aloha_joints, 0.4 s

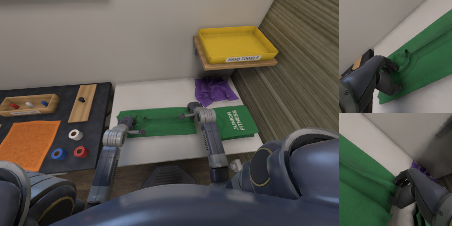R joints 28 -6 -30 101 -4 -55 1, 459 -179 830, 7 0 -100, 100 0 7, 42, tips 15 18 124, 21 75 125, 4 76 125, -12 75 121, -28 78 109. L joints -17 -17 9 111 -5 -54 11, 399 175 836, 7 0 -100, -100 0 -7, 42, tips 15 -18 124, 21 -75 125, 4 -75 125, -12 -76 122, -28 -78 109. Torso joints 653. Base. Head -6 60. Camera 98 -7 1497, 50 -5 -87, -11 -99 0
[-0.304, -0.299, 0.151, 1.943, -0.085, -0.942, 0.197, 0.43, 0.015, -0.018, 0.124, 0.021, -0.075, 0.125, 0.004, -0.075, 0.125, -0.012, -0.076, 0.122, -0.028, -0.078, 0.109, 0.496, -0.101, -0.519, 1.768, -0.068, -0.962, 0.021, 0.44, 0.015, 0.018, 0.124, 0.021, 0.075, 0.125, 0.004, 0.076, 0.125, -0.012, 0.075, 0.121, -0.028, 0.078, 0.109, 0.653, 0.000, 0.000, 0.000, -0.106, 1.048]

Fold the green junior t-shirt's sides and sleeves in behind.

[-0.304, -0.263, 0.159, 1.938, -0.064, -1.034, 0.175, 0.44, 0.015, -0.018, 0.124, 0.021, -0.076, 0.125, 0.004, -0.075, 0.125, -0.012, -0.075, 0.122, -0.028, -0.078, 0.109, 0.486, -0.051, -0.532, 1.755, -0.058, -1.061, 0.050, 0.44, 0.015, 0.018, 0.124, 0.021, 0.075, 0.125, 0.004, 0.076, 0.125, -0.012, 0.075, 0.121, -0.028, 0.077, 0.109, 0.653, 0.000, 0.000, 0.000, -0.106, 1.048]
